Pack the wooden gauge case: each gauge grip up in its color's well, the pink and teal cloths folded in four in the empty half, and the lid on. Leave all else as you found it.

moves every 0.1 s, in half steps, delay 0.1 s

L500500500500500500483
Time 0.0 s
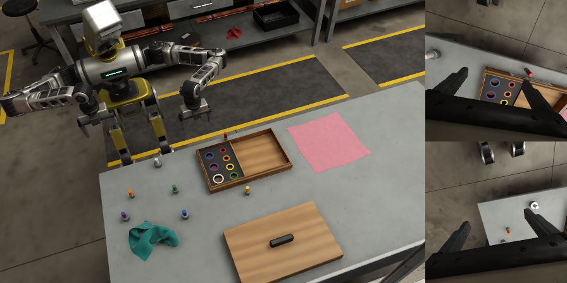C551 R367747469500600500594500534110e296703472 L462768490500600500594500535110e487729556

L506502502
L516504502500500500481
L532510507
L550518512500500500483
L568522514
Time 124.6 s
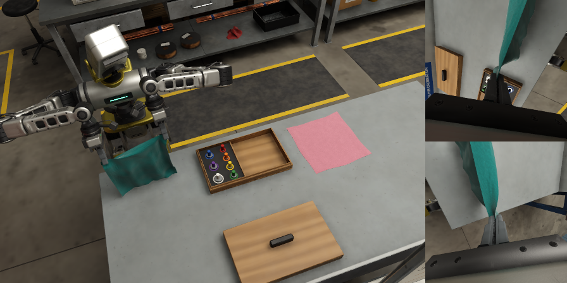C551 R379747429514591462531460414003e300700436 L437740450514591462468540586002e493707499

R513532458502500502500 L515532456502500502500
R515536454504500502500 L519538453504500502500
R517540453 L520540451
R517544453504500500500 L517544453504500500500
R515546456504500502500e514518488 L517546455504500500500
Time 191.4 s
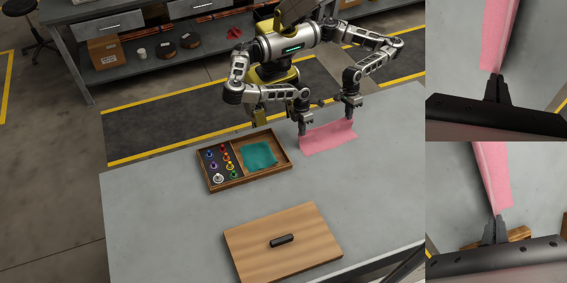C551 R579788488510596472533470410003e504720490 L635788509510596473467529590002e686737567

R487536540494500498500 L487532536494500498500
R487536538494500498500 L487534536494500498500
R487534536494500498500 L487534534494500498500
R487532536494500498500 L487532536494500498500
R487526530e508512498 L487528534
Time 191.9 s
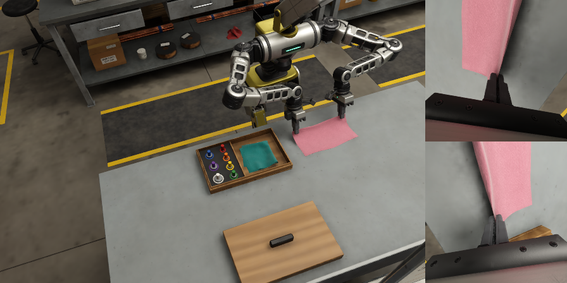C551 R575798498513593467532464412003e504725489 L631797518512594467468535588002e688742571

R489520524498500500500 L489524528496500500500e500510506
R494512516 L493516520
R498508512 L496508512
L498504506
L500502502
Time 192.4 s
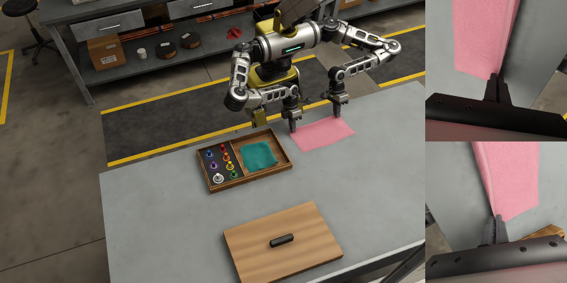C551 R573802504513593465532463413003e506728489 L629802524512593465468537587002e688745573

R498500500498500500500
hold
hold
R500500498500500500510 L500500500500500500510
hold
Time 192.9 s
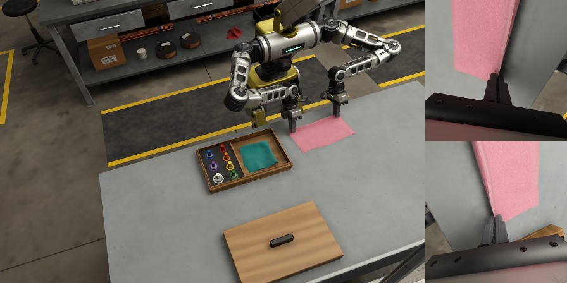C551 R573802504513593465532462413003e506728489 L629802524512593465468537587007e688745573

hold
hold
R500500500500500500513 L500500500500500500513
L500498500
R500496502 L500496500
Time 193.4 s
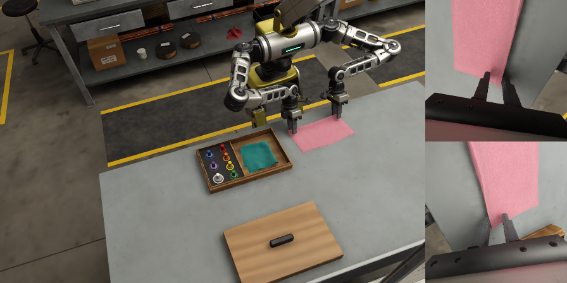C551 R573802503513593465532462413026e506728489 L629802524512593465468537587025e688745573

R500492504 L500492502
R498488506 L498488504
R498482508 L498482508
R498476508 L496476510
R496468512 L496468512
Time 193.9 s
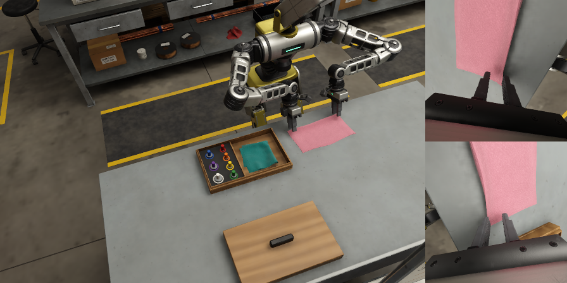C551 R573799505513593465532462413026e506727489 L629798526512593465468537587025e688744573

R494464514 L496464514
R496476508 L498476510
hold
R500500500 L500500498500500498500
hold
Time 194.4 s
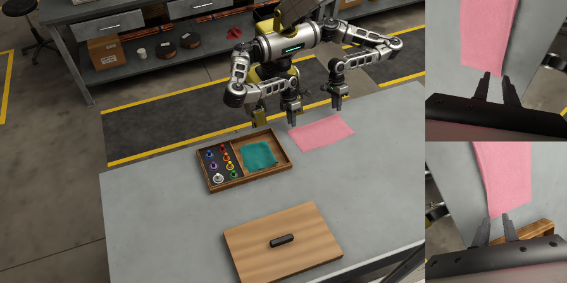C551 R571793507513593465532462413026e505723490 L628793528512593465468537587025e689741573

hold
R504498500502504500504
R508496498504508498508 L502496500
R512492498506514496500 L506492500502500502500
R518488499508522496504 L508488500
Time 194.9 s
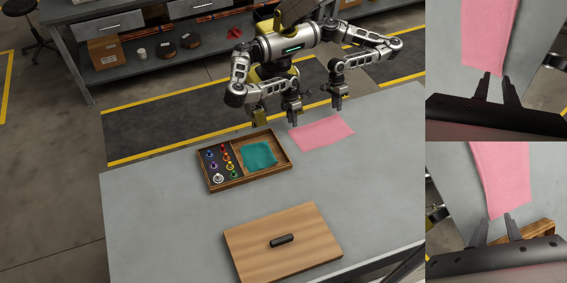C551 R573792507512593466528464411034e506723489 L628792528513593465468537587025e688741573

R524486497510528496500 L512486500502500502500
R526486497510530494504 L514482500504500502500
R526486497512532494500 L516478500
R528486495512532494504e522496499 L518474501504500500500
R530486495512532494500e522494499 L524470501506500502500
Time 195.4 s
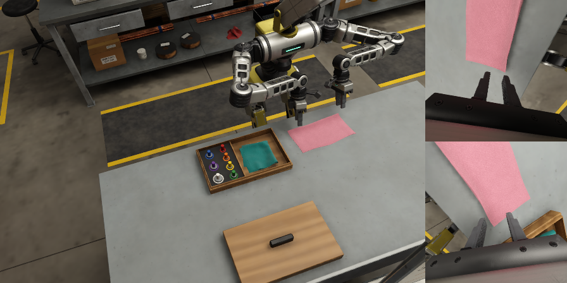C551 R579788506508596473500473404046e511723489 L632787528511594468468534588025e691738577

R530488495512532494504 L526466501508500502500
R530490495510532494500 L528466501508500502500
R528492495510532494504 L530466501506500502500
R526494495508532496500 L530466503506500502500
R522498495508532498503 L532468501506500502500
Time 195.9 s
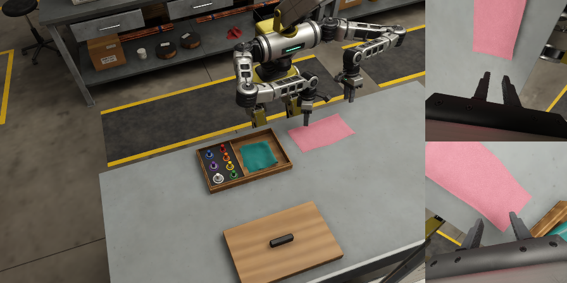C551 R587785504506598481469484406054e517723488 L640778528509596474467528590025e693733583

R522498495508532498500 L534470501506500502500
R522498497508534498504 L534470503506500502500
R524500497506534498500 L534470505
R524500495506532500503 L536472505504500500500
R524500495508532500500 L536474505504498502500
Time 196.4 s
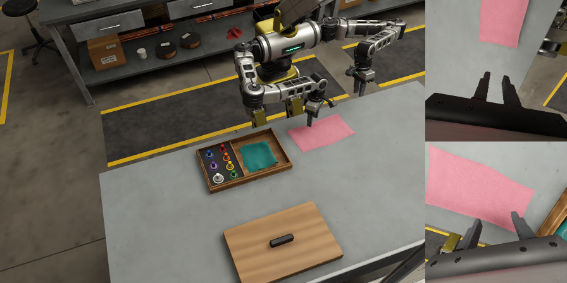C551 R594785503502599487441491420064e523725489 L649769529507597479467523591025e695729591

R526502495508534498500 L534474503504498502500
R526504495508534498500 L532476503504500500500
R526504495508534498500 L528480503504500500500
R526504495506532498500 L524484505
R526504493506532498500 L522486503502500500500
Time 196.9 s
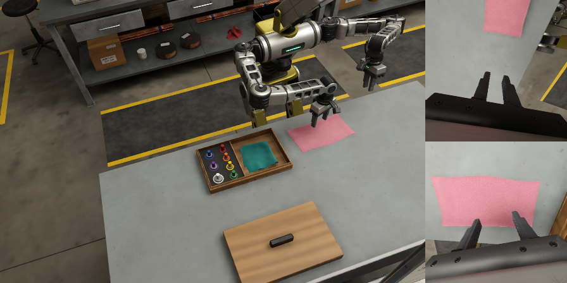C551 R601786502500600495418497442064e530727489 L658763530506598482466519592025e695728596

R524502495506530498500 L518488503502500500500
R520502497506526500500 L512490502502500500500
R514502498504518500500 L508494500
R510500498502510500500 L506496500
R504500498 L502498500
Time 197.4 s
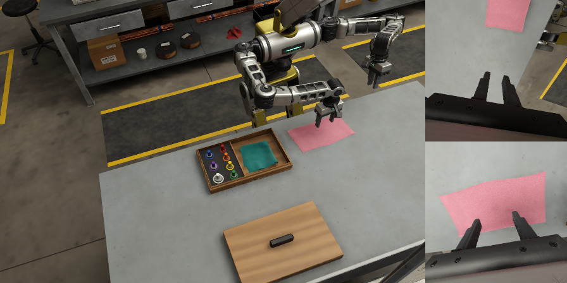C551 R606786501500600500407499463064e535728490 L662760531506598484466517592025e695727598

hold
hold
R500506500
R500512500
R500524500
R500534500
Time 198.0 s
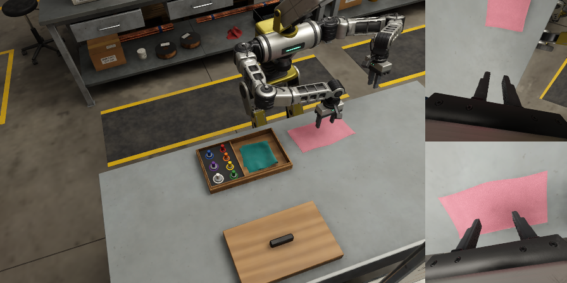C551 R607788500499600500407499464064e536729490 L662760531506598484466518592025e695727598

R500542500500502498500
R498548500
R498544500500500500500
R498538500
R500526500
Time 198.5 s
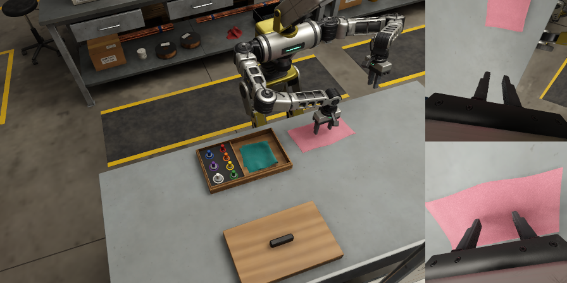C551 R606800500500600500407500464064e536735490 L662760531506598484466517592025e695727598

R500516502
R500508500
hold
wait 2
R500502500
R500504500
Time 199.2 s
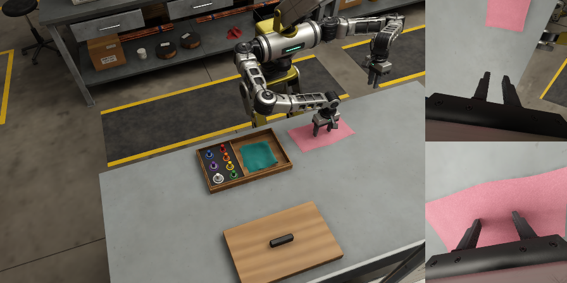C551 R606803501500600500407500464064e536737491 L662760531506598484466517592025e695727598

R500506500
R500508500
R500508502
R500508502
R500510500500500500495
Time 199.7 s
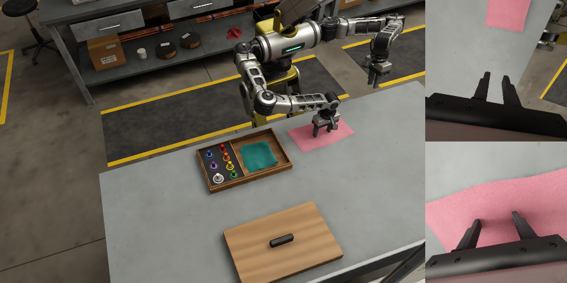C551 R606804500500600500407500464064e536738491 L662760531506598484466518592025e695727598

hold
R500508502
hold
R500508502502500500495
hold
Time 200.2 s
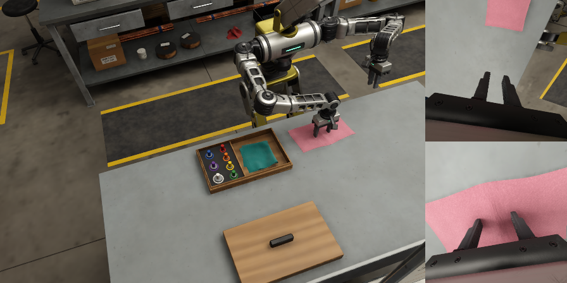C551 R607805500500600499407500464059e536738491 L662760531506598484466518592025e695727598

R498506500
hold
R500508502500500500494
hold
hold
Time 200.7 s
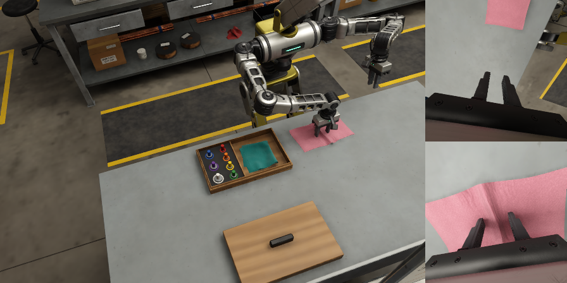C551 R607805500500600500407500464048e536738491 L662760531506598484466518592025e695727598

R498508500
R498508500500500500495
hold
hold
R498506502502500502500
R498508502502500502495
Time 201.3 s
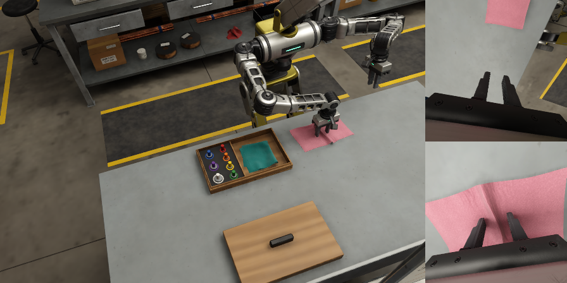C551 R607804500501600499407501464044e536738491 L662760531506598484466518592025e695727598

hold
R498508500
hold
R498508500500500502494
hold
hold
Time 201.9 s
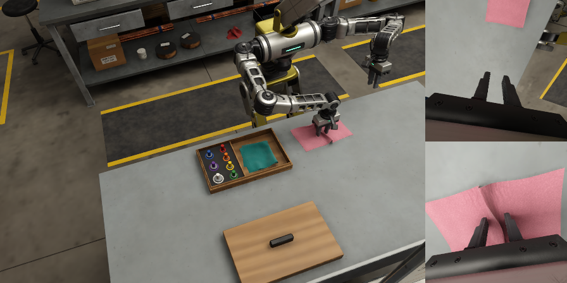C551 R607805501500600500407500464034e536738491 L662760531506598484466518592025e695727598

hold
R498508500500500500495
hold
hold
hold
R498508500500500502495
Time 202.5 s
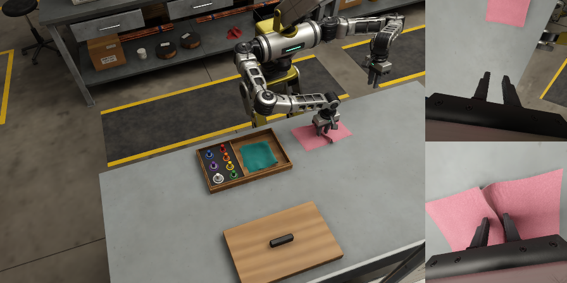C551 R607805500501600500407500464029e536738491 L662760531506598484466518592025e695727598

hold
hold
hold
R498508500502500500494
hold
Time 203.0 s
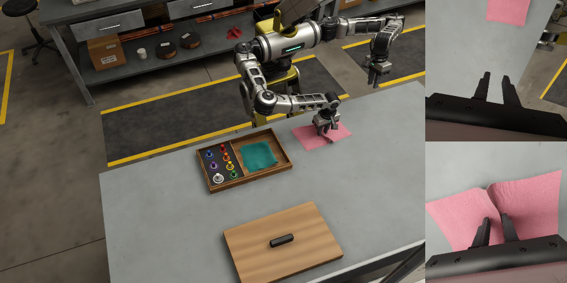C551 R607804501500600500407500464020e536738491 L662760531506598484466518592025e695727598

R496508500
hold
R496508500500500502494
hold
hold
